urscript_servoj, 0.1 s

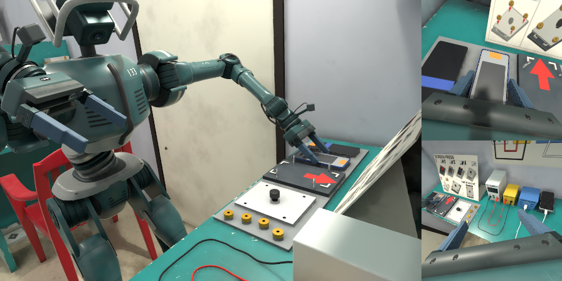R joints 57 62 -16 141 -100 87 33, 395 -195 1112, 70 40 -59, 52 -85 4, 110. L joints 104 88 -130 108 -137 25 51, 489 455 831, 74 -1 -68, -1 -100 0, 76. Torso joints 333. Base. Camera 810 -392 1234, -64 68 -35, 75 65 -10
servoj([0.9891, 1.0746, -0.2783, 2.4582, -1.7485, 1.5267, 0.5804]) # right
rq_move(0) # right
servoj([1.8211, 1.5400, -2.2775, 1.8880, -2.3953, 0.4326, 0.8891]) # left
rq_move(80) # left
set_torso([0.333])
set_base([0.000, 0.000, 0.0000])

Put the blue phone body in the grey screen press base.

servoj([0.9879, 1.0759, -0.2765, 2.4591, -1.7474, 1.5260, 0.5804]) # right
servoj([1.8362, 1.5549, -2.2622, 1.9009, -2.3496, 0.4555, 0.8389]) # left
rq_move(103) # left
set_base([0.000, 0.000, 0.0001])
